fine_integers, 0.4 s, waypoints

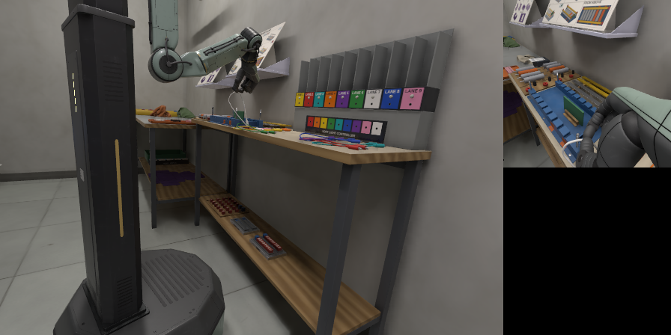R 463 80 1009, -13 49 -87, 97 26 0, 0, tips 23 45 129, 25 62 131, 8 54 76, -14 52 67. Base. Camera -310 -827 934, 69 69 -23, 72 -69 7
46260,8012,100948,-16378,-21363,-4437,0,2316,4543,12901,2531,6176,13115,835,5409,7559,-1352,5218,6700,0,0,0

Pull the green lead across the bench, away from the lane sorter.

51092,4191,111014,-17054,-20946,-4635,0,2328,5156,12595,2657,5531,12712,835,5414,7555,-1350,5222,6691,-18,0,0
